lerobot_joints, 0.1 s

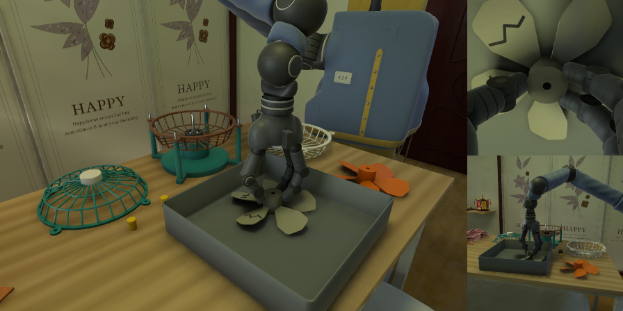R joints 119 14 -118 91 -70 28 18, 812 4 49, -1 0 -100, -83 55 1, 31, tips 0 -28 176, 15 26 178, -15 25 178. Torso joints 459. Base. Camera 1295 236 384, -75 -51 -43, -56 83 -1
{"j1.pos": 118.9, "j2.pos": 14.0, "j3.pos": -118.0, "j4.pos": 90.6, "j5.pos": -69.6, "j6.pos": 28.2, "j7.pos": 18.1, "grip.pos": 20, "thumb_x.pos": 0.0, "thumb_y.pos": -27.9, "thumb_z.pos": 176.3, "index_x.pos": 15.2, "index_y.pos": 25.8, "index_z.pos": 178.4, "middle_x.pos": -15.2, "middle_y.pos": 24.9, "middle_z.pos": 177.6, "t1.pos": 458.6, "forward.pos": 0.0, "left.pos": 0.0, "turn_left.pos": 0.0}

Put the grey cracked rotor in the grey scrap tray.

{"j1.pos": 118.9, "j2.pos": 14.1, "j3.pos": -118.0, "j4.pos": 90.7, "j5.pos": -69.5, "j6.pos": 28.1, "j7.pos": 18.1, "grip.pos": 11, "thumb_x.pos": 0.0, "thumb_y.pos": -23.9, "thumb_z.pos": 175.3, "index_x.pos": 15.2, "index_y.pos": 21.8, "index_z.pos": 177.4, "middle_x.pos": -15.2, "middle_y.pos": 21.9, "middle_z.pos": 176.7, "t1.pos": 458.7, "forward.pos": 0.0, "left.pos": 0.0, "turn_left.pos": 0.0}
